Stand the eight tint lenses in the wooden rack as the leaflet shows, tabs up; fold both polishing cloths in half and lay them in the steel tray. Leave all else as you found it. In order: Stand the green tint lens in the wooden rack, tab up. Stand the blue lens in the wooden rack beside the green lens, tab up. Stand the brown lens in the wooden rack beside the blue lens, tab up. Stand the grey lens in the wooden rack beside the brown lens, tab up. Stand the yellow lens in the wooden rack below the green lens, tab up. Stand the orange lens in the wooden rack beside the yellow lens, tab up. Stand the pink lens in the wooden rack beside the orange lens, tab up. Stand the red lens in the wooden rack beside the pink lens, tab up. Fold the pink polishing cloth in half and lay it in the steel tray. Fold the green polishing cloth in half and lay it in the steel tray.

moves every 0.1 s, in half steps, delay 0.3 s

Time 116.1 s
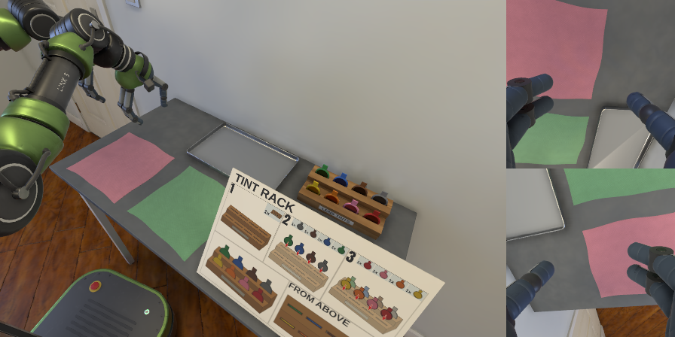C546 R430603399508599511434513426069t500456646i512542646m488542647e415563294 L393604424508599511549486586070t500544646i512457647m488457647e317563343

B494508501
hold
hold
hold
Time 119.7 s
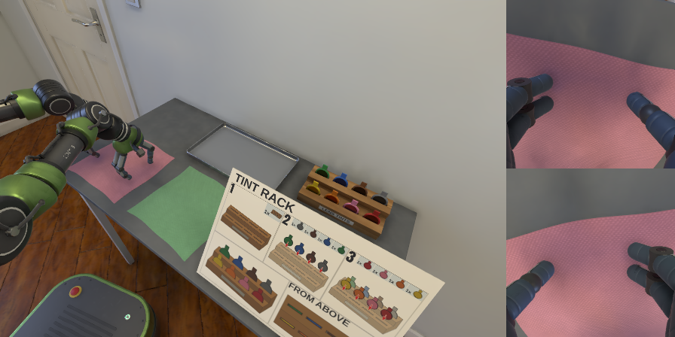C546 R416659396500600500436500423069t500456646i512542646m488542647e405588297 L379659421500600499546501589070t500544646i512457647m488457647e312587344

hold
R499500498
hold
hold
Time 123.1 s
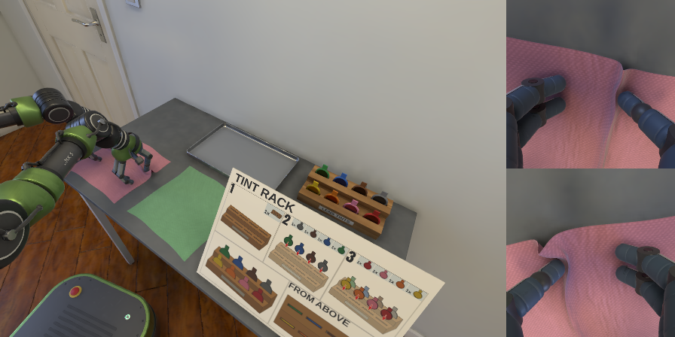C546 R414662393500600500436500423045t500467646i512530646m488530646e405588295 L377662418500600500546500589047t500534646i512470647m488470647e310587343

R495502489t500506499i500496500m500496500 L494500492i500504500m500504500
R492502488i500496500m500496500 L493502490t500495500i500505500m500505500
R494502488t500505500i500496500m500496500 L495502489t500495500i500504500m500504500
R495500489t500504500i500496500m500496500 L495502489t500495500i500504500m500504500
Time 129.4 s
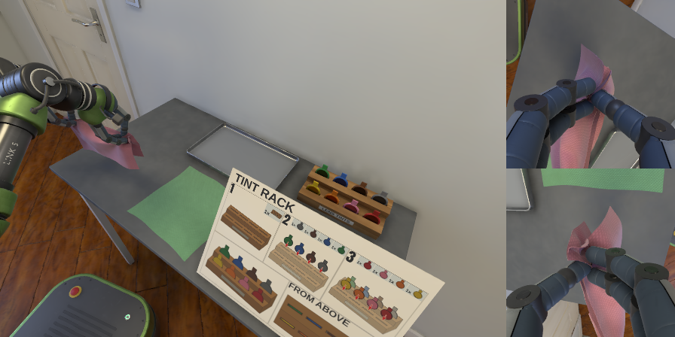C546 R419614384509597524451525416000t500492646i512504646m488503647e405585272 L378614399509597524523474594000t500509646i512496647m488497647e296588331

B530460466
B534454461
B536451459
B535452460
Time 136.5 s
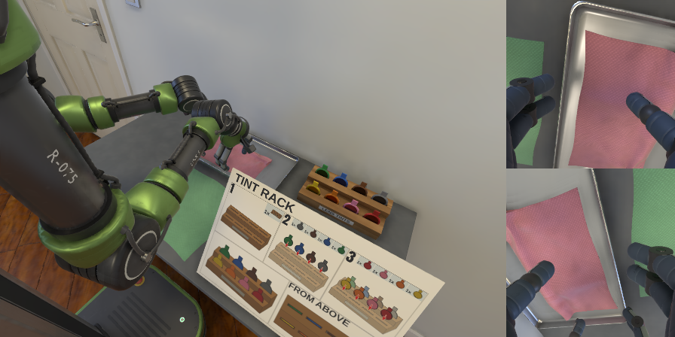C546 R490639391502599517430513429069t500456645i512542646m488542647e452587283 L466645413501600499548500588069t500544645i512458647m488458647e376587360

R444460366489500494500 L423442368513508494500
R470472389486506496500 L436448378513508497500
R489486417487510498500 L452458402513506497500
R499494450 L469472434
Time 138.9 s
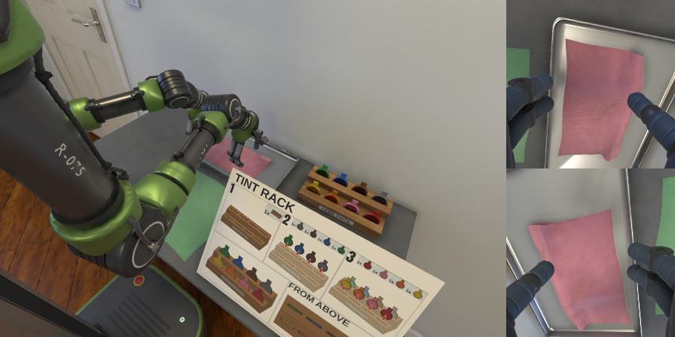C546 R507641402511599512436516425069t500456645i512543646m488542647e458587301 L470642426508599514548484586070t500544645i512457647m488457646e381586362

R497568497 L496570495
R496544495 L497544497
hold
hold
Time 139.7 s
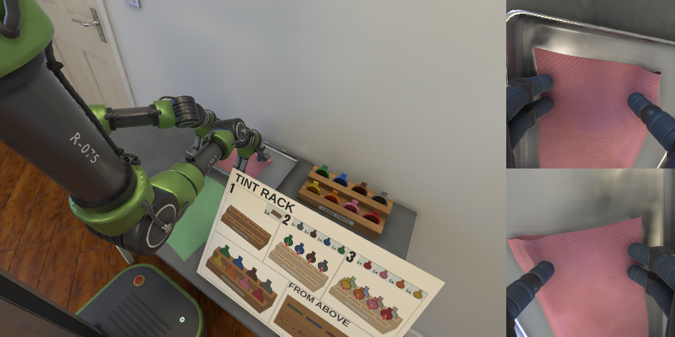C546 R509658404511598514436518425069t500456645i512543646m488542647e460587305 L472659428508599515547483586070t500544645i512457647m488457646e385585365

R498504501 L499504498
R498508501 L499506498
L499506498
R499504498
Rm500501500
Li500499500
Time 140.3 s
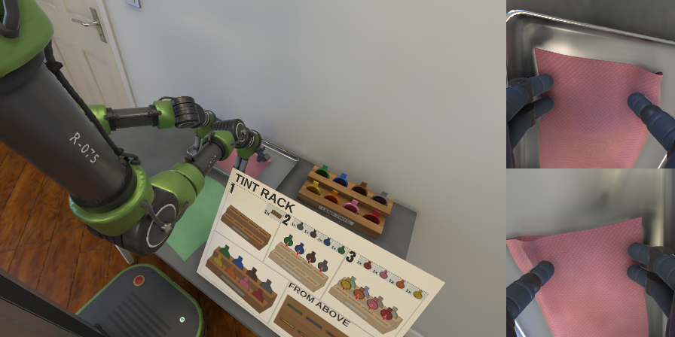C546 R509659404511598514436518425069t500456645i512543646m488542647e460587305 L472659428508599515547483586070t500544645i512457647m488457646e385585365

hold
Lm500499500
R500502500i500501501 L500502500502498499500m500499501
R504500505 L503500503
R506500510m500502501 L505500509i500499501m500499501
R509500513 L508500512
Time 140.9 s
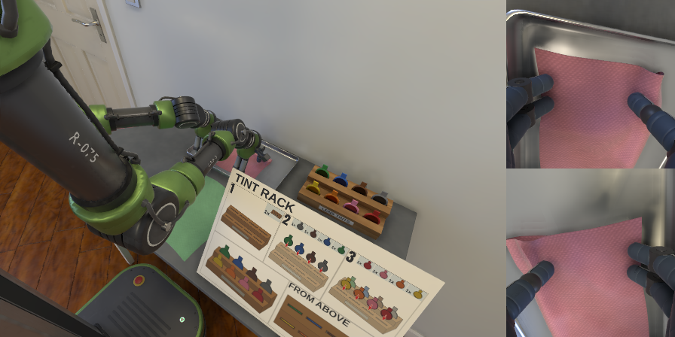C546 R509659404511598513436517425069t500456645i512542646m488542646e460587306 L472659428508599515548483586070t500544645i512457646m488458646e385585365

R512500516m500501500 L509502516
R513502518m500499500 L509502516
R513502518 L510502518
R513502518 L509502516
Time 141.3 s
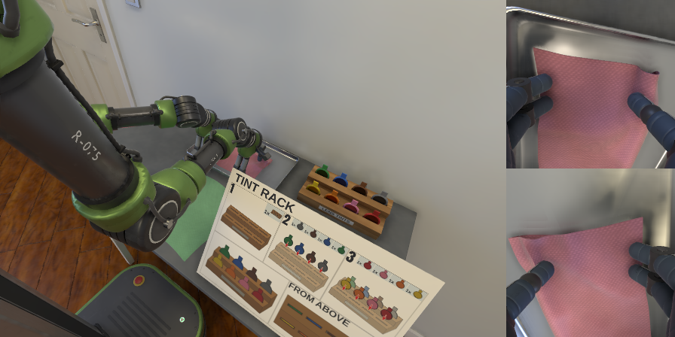C546 R510659406511599513436517425071t500456645i512544647m488544647e461586308 L473659430508599515547483587071t500544645i512456647m488456647e387584366

R510502515m500499500 L508502512i500501500
Ri500499500m500499500
Lm500501500
Rm500499500
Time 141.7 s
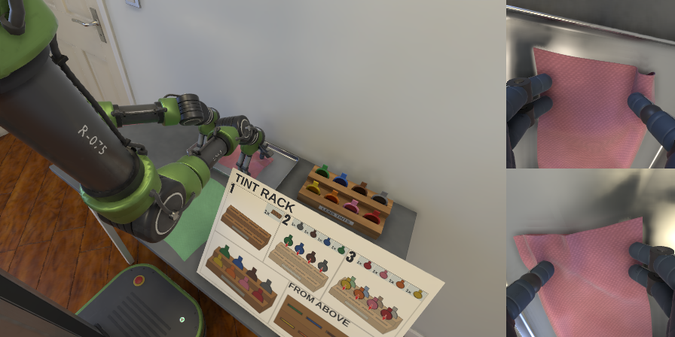C546 R512659409511598513436517425070t500456645i512544647m488544647e463585311 L474659432508599515547483587071t500544645i512456647m488456647e389583368

R500500500m500499500
hold
R500498500 L499498498
R499478498 L499480498i500501500m500501500
R496456495 L497458497
R482436489499500498500 L487436485500502497500
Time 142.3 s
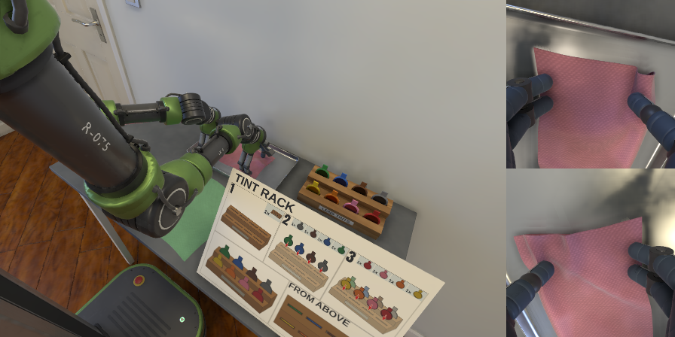C546 R513659410511598513436517425069t500456645i512543647m488543647e463585312 L475659433508598515547483587071t500544645i512457647m488457647e390583368

R461430473497502500500 L474426467502504496500
R433432444494504500500 L453428437500506494500
R411438416493506498500 L437436412499508493500
R400444394497506497500 L428444396495508494500
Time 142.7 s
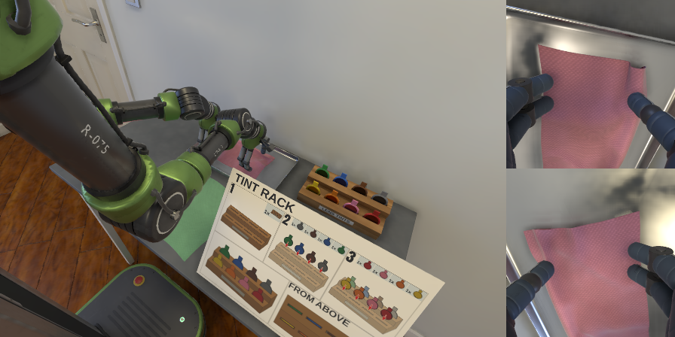C546 R511651408512599513436517425069t500456645i512543647m488543647e461586308 L474651431509598515547482586070t500544645i512457647m488457647e385585366

R395446382 L424450388492508497500
R394446378503502500500 L426454390490506501500
R394446378504500502500 L427458391491504502500
R395444376504496505500 L427458391493502504500
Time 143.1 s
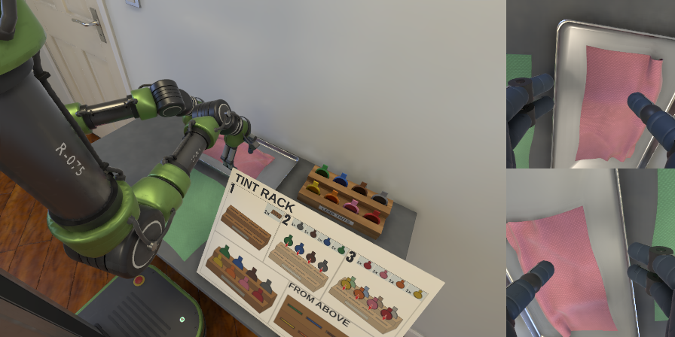C546 R496642393513599511434517427069t500456645i512543647m488543647e454588291 L463641416513598514550482585070t500544645i512457647m488457647e369588356

R403444375502496506500 L429458387494500502500
R422452377499498508500 L435458379497498505500
R446462383497500508500 L444460377500498506500
R474478406495502507500 L461466394502496506500
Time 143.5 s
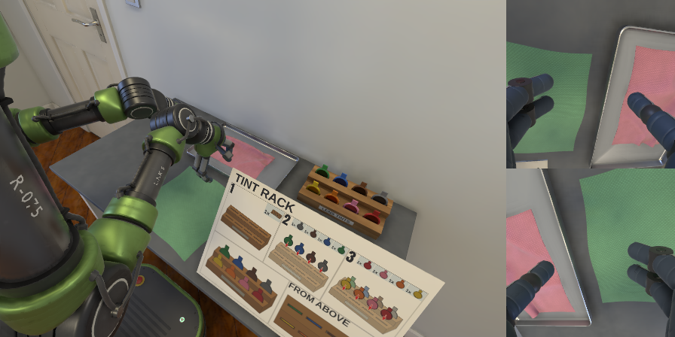C546 R479633374512598513434518427069t500456645i512543647m488543647e452585268 L452634398513599509552485584070t500544645i512457647m488457647e354587351

R492490433495504504500 L476476417502498506500
R501496462 L489488451
L497494476
hold
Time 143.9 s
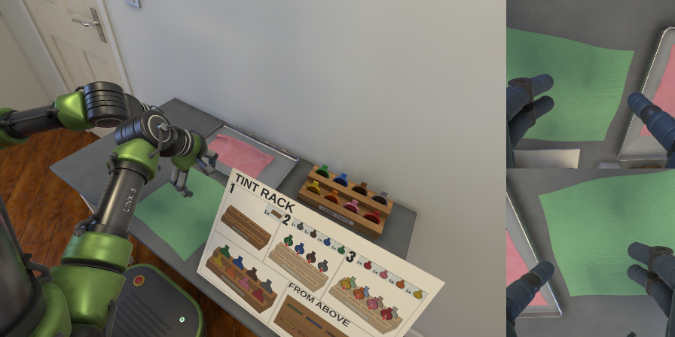C546 R473628358509599512433515427069t500456645i512543647m488543647e453580252 L444629381510599511551486585070t500544645i512457647m488457647e345586352

hold
L499500498
L499500498
R499510498498500501500 L499510498
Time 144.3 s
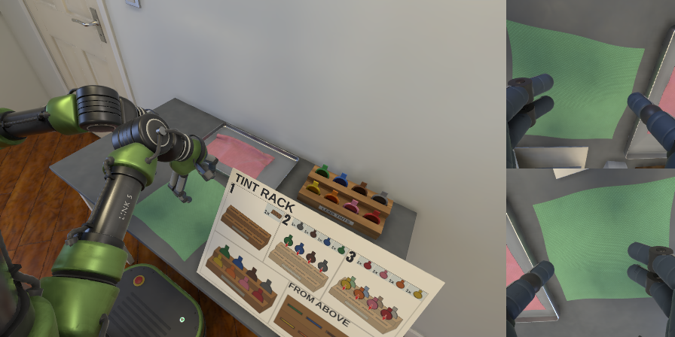C546 R473628355508599511433514427069t500456645i512543647m488543647e452579251 L444628378508599510551487585070t500544645i512457647m488457647e345586353

R499528498497502503500 L499528498497500503500
R497554497494502505500 L496554498494500505500
R496580495490502506500 L495580497491502508500
R495598491488502508500 L493598495488502510500
R494608490487502509500 L492608494487502509500
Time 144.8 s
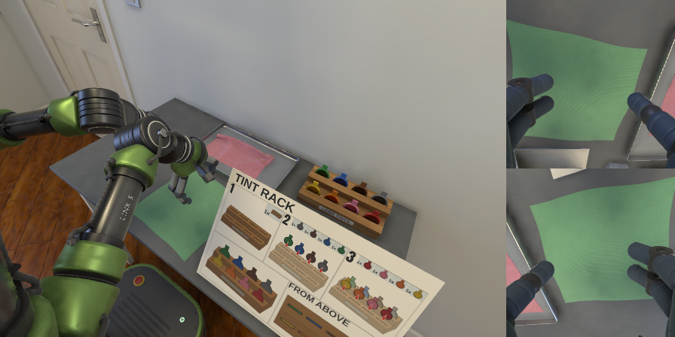C546 R473632355507599509432512428069t500456645i512543647m488543647e452579251 L444632377507599509551488585070t500544645i512457647m488457647e345586353

R495606491488502510500 L493604495487502509500
R495596494491502508500 L493594495490502506500
R496580495494502505500 L496578498
R499564498 L496564498
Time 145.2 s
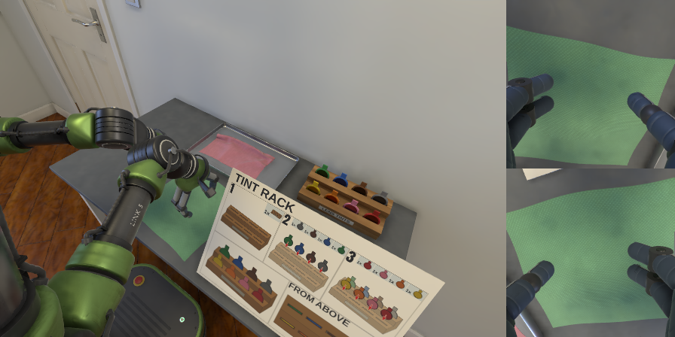C546 R472648354502600502431503428069t500456645i512543647m488543647e451581255 L443648377502600502553497585070t500544645i512457647m488457647e347586352

R499544498 L499546498
R499524498 L499526498500500500500
R499510498
hold
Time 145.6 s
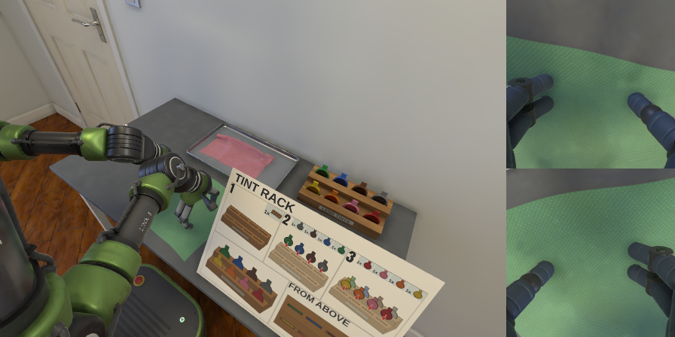C546 R472660353500600499430499428069t500456645i512543647m488543647e451582258 L442660376500600500553500585070t500544645i512457647m488457647e349587352

hold
hold
R500504500 L499504498
R500508500 L499508498
hold
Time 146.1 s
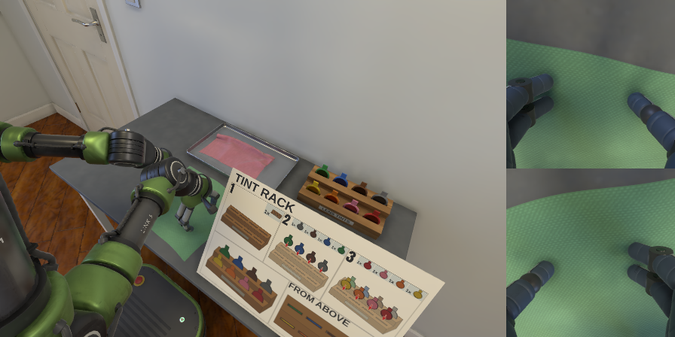C546 R472661353500600499430500428069t500456645i512543647m488543647e451582258 L442661376500600500553500585070t500544645i512457647m488457647e349587352

hold
hold
R497500497t500504500i500496500m500496500 L499502498t500496500i500504500m500504500
R496500495t500505500i500495500m500495500 L496500495t500495500i500505500m500505500
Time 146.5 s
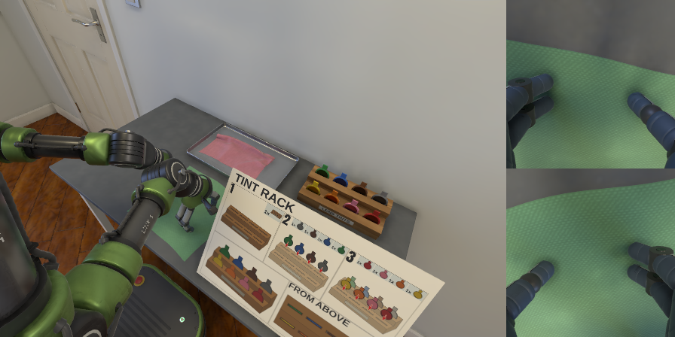C546 R472662353500600499430499428069t500456645i512543647m488543647e451582259 L442662376500600500553501585070t500544645i512458647m488457647e349587352

R493500492 L495500494t500495500
R493500492t500505500i500495500m500495500 L493500492t500495500i500505500m500505500
R493500492t500505500i500495500m500495500 L493500492t500495500i500505500m500505500
R493500492t500505500i500495500m500495500 L493502492t500495500i500505500m500505500
R493500492t500505500i500495500m500495500 L492502494t500495500i500505500m500505500
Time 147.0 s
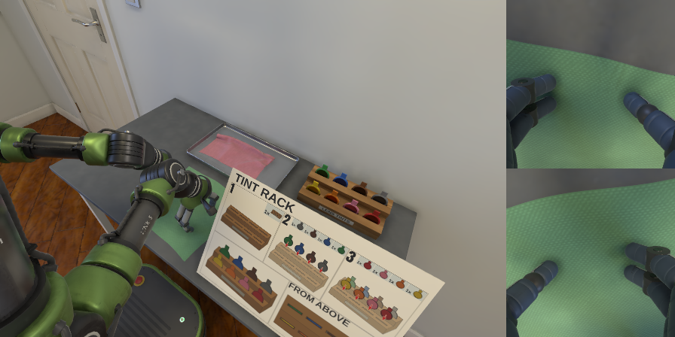C546 R471662352500600499430500428060t500461645i512539647m488538647e451582258 L442662375500600499553501585062t500540645i512461647m488461647e349587352

R493500492t500505500i500495500m500495500 L492502494t500495500i500505500m500505500
R493502492t500505500i500495500m500495500 L492502494t500495500i500505500m500505500
R493502492t500505500i500495500m500495500 L492502494t500495500i500505500m500505500
R493502492t500505500i500495500m500495500 L492502494t500495500i500505500m500505500
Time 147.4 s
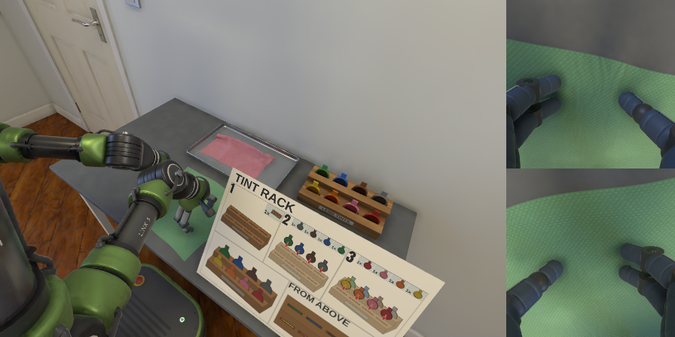C546 R471662351500600499430500428050t500466646i512534647m488533647e452581257 L441662374500600500553500585052t500534646i512466647m488466647e348587352

R495502491t500505500i500495500m500495500 L491502492t500495500i500505500m500505500
R495502491t500505500i500494500m500495500 L492502491t500495500i500505500m500505500
R494502490t500506500i500495500m500495500 L492502491t500495500i500505500m500505500
R492502491t500506500i500495500m500495500 L492502491t500495500i500505500m500505500
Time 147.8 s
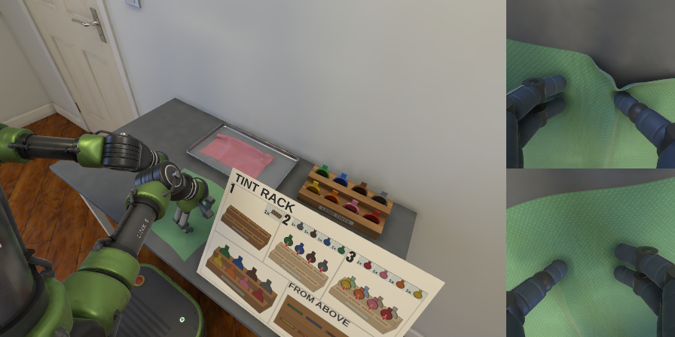C546 R470662350500600500430500428041t500470646i512529647m488528647e452581256 L440662373500600500553500585042t500530646i512471647m488471647e347586353

R492502491t500506500i500494500m500495500 L491502492t500494500i500505500m500505500
R492502491t500501500i500495500m500495500 L491502492t500494500i500505500m500505500
R492502491i500494500m500495500 L491502492t500499500i500505500m500505500
R492502488t500500499i500494500m500495500 L492502491i500505500m500505500
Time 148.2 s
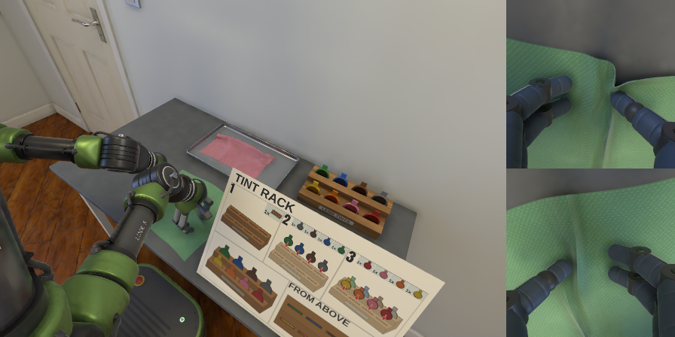C546 R469662349500600500430500428032t500473646i512523647m488522647e453580255 L439662372500600500553500585034t500527646i512476647m488476647e346586353

R492502488i500494500m500495500 L492502491i500505500m500505500
R494502490i500494500m500495500 L492502491t500499499i500505500m500505500
R492502491t500501500i500494500m500495500 L491502489i500505500m500505500
R493500492i500495500m500495500 L492502491i500505500m500505500
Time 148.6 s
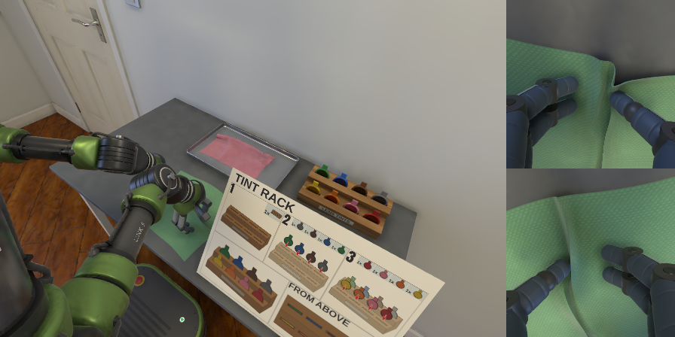C546 R468662348500600500430500428027t500472646i512516647m488517647e454580253 L438662371500600500553500585029t500528646i512482647m488482647e345586353

R493500492i500495500m500495500 L492502491t500499500i500505500m500505500
Ri500494500m500495500 Li500505500m500505500
Ri500495500m500495500 Li500505500m500505500
Ri500494500m500495500 Li500505500m500505500
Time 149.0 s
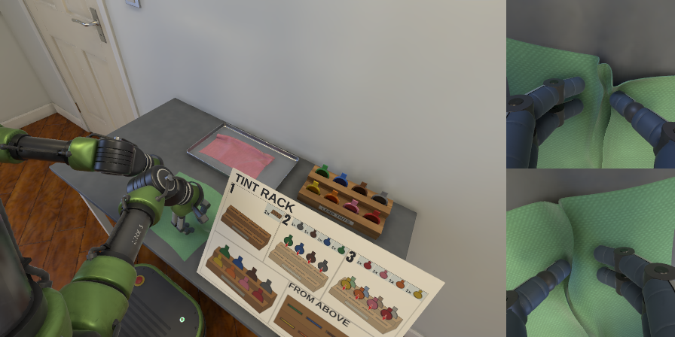C546 R467662347500600500430500428021t500472646i512510647m488511647e454580252 L437662370500600500553500585022t500527646i512488647m488488646e344586353

Ri500494500m500495500 Li500505500m500505500
Ri500494500m500495500 Li500505500m500505500
R499502498m500495500 Li500505500m500505500
Rt500504499i500496498m500498499 L497502500i500506500m500506500
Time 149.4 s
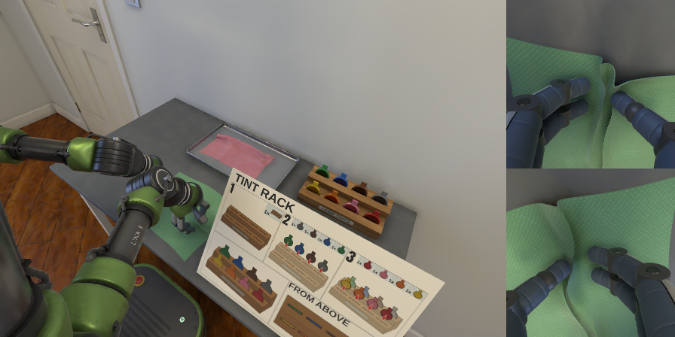C546 R467662347500600500430500428016t500472646i512505647m488506647e454579252 L437662369500600500553500585018t500528646i512493647m488493647e344586354

Rt500508498i500494497m500496498 Lt500497499i500502499m500502499
Rt500511497i500492496m500494497 Lt500494499i500504498m500504498
Lt500490498i500506497m500506497
Rt500506498 Lt500490497i500506497m500507497
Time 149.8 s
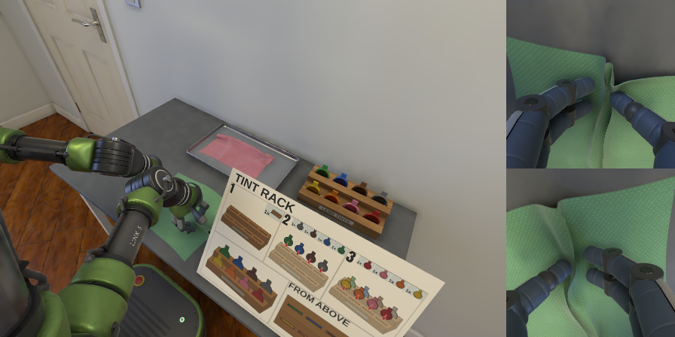C546 R467662346500600499430500428009t500475645i512501646m488501646e454579252 L437662369500600500553500585013t500527646i512497647m488497647e344586354

Rt500501502i500503502m500502502
L499498498t500495499i500504499m500504499
hold
Rt500503501 L500498500m500503499
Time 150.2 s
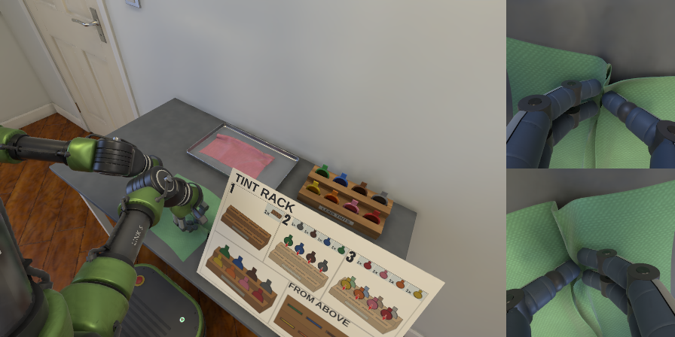C546 R467662346500600499430500428000t500482644i512497645m488498645e454579252 L437662369500600500553500585000t500518643i512502644m488502645e344586354

Rt500505500 Lt500496499i500504499m500504499
hold
R499500498t500506500
Rt500503499i500499499m500498499
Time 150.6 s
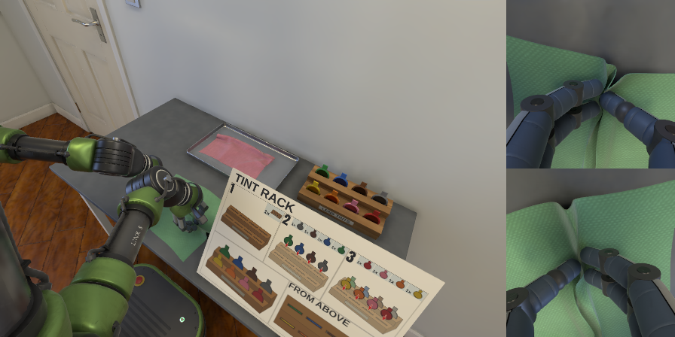C546 R467662347500600500430500428000t500483646i512499646m488500647e454579252 L437662369500600500553500585000t500517644i512502645m488503645e344586354

Rt500506497i500496498m500496498 Lt500495498i500504498
Rt500509496i500493497m500493497
Rt500510496i500493497m500493497
Lt500495499
hold
R498490501 L500490500
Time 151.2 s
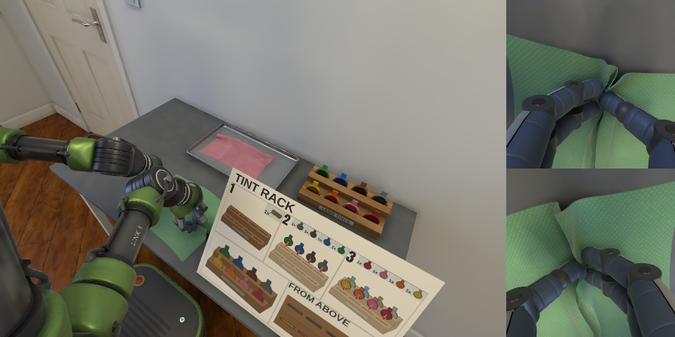C546 R467662346500600500430500428000t500485645i512500646m488500646e454579252 L437662369500600500553500585000t500517644i512503645m488503645e344586353

R497476500 L500476500
R497460500 L500460500
R497450500t500508497 L502450499
R497448500 L502450499
R497454500 L500454497
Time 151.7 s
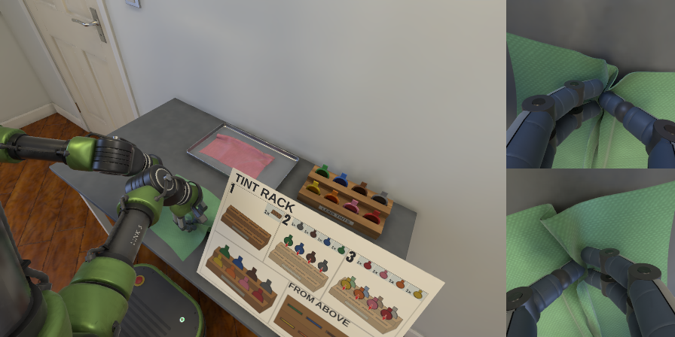C546 R467660346500600499430500428000t500486645i512500647m488499646e455579251 L437660369500600500553500585000t500517644i512503645m488503645e343586353

R497466500 L500468497
hold
L500492500
hold
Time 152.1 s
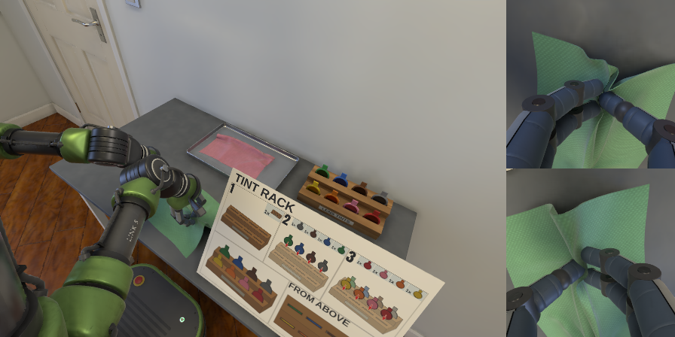C546 R466652346500600500430500428000t500486645i512500647m488499646e455578250 L437652369500600500553500585000t500517644i512503645m488503645e342585354

hold
hold
hold
hold
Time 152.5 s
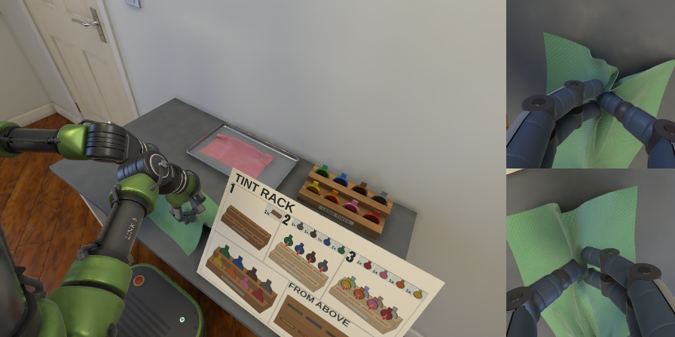C546 R466650347500600499430500428000t500486645i512500647m488499646e455578250 L437651369500600500553500585000t500517644i512503645m488503645e342585354

R498500501
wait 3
R504474507503500497500 L504474505503500497500
R509448513506500495500 L508448512506500495500
R516418521509500492500 L514420519509500492500
R519404528511500491500 L521404530511500491500
R528406550509500492500 L529406552510500494500
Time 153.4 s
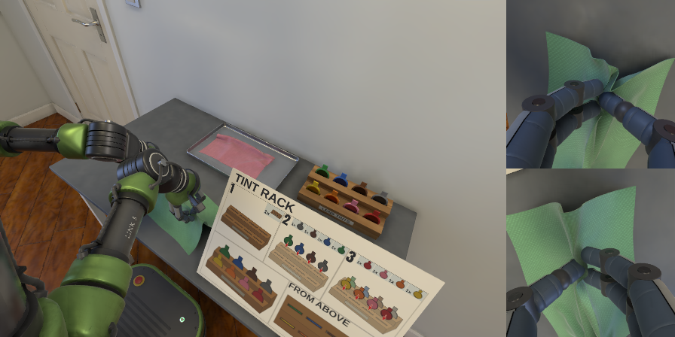C546 R467647348501600501430501428000t500486645i512500647m488499646e455578250 L438647370501600501553499585000t500517644i512503645m488503645e342585354

R539420575506500495500 L539420575507498496500
R552446600 L551446599
R569470613503500497500 L564472611503498497500
R590486604509500495500 L583488602508496493500
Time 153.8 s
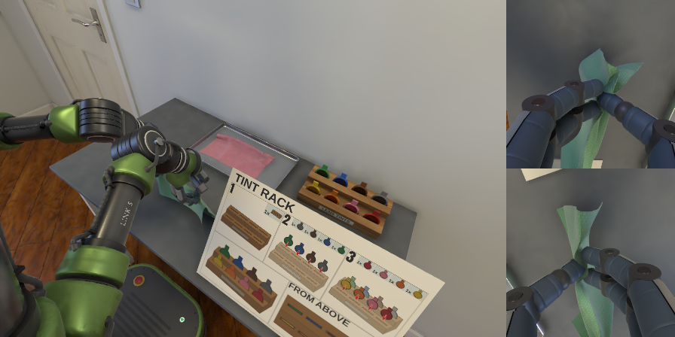C546 R472632357505600506430508429000t500486645i512500647m488499646e453580253 L443632379505600506553492585000t500516644i512503645m488504645e345586352

R602494581513500491500 L594494578513494491500
R576496545510500494500 L567494537510492494500
R536496514506500498500 L528494505506490498500
R506494498 L499496490500492500500
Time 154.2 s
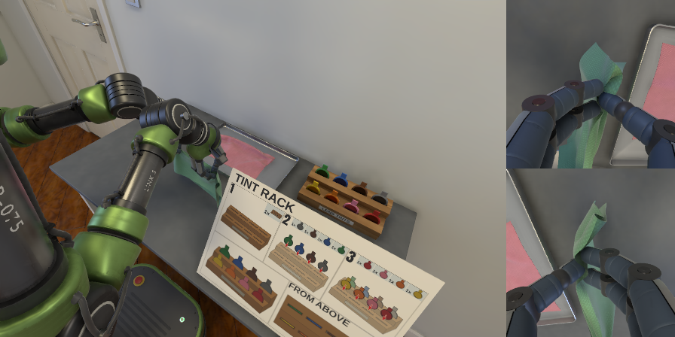C546 R484629372507599509431512429000t500486645i512500647m488499646e450585270 L455630394507599509551489585000t500516644i512503645m488504645e359588353

R495496494500500500500
hold
hold
L500500500
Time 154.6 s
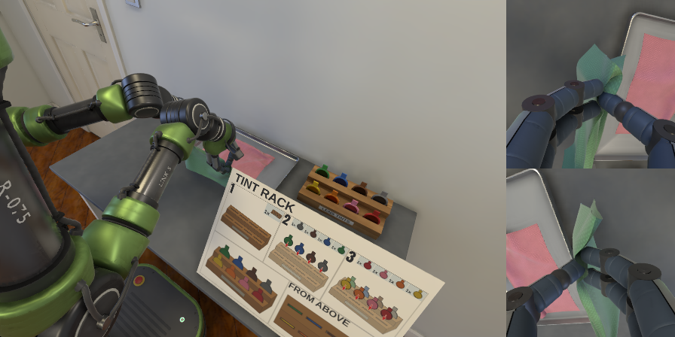C546 R488629374508599512431514429000t500486645i512500647m488499646e449586272 L458629394508599511547486587000t500516644i512503645m488504645e362588353

hold
hold
hold
hold
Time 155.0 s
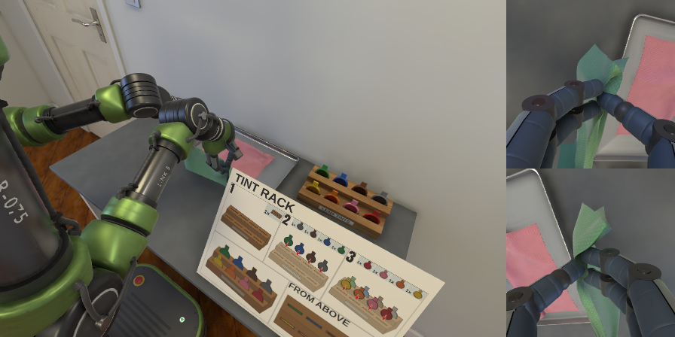C546 R488629374508599511431514429000t500486645i512500647m488499646e449586272 L458629394507599511547487587000t500516644i512503645m488504645e362588353

hold
hold
hold
hold
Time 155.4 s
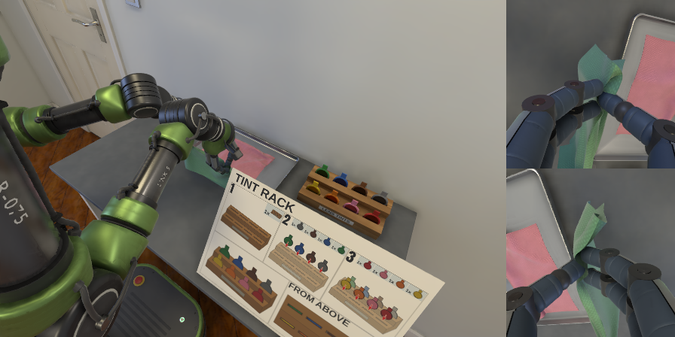C546 R488629374508599511431514429000t500486645i512500647m488499646e449586272 L458629394508599511547487587000t500516644i512503645m488504645e362588353

hold
hold
hold
hold
